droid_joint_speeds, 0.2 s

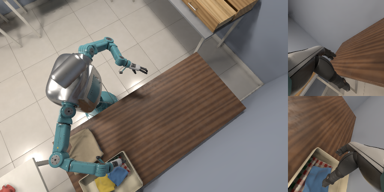R joints 62 87 -52 91 94 -68 -33, 440 -537 217, -12 -25 -96, 83 50 -23, 96, tips 15 -10 124, 21 103 125, 4 104 126. L joints 22 51 -28 137 8 -72 53, 488 243 189, 42 0 -91, -91 2 -42, 96, tips 16 10 124, 21 -104 125, 4 -104 126. Torso joints 306. Base. Camera 616 -359 1487, -5 29 -96, 99 17 0

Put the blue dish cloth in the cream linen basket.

[-0.05, 0.32, 0.00, 0.50, -0.14, 0.32, 0.95, 0.00, 0.000, 0.000, 0.000, 0.000, 0.000, 0.000, 0.000, 0.000, 0.000, 0.00, 0.00, 0.00, 0.00, 0.00, 0.00, 0.00, 0.00, 0.000, 0.000, 0.000, 0.000, 0.000, 0.000, 0.000, 0.000, 0.000, 0.000, 0.000, 0.000, 0.00]
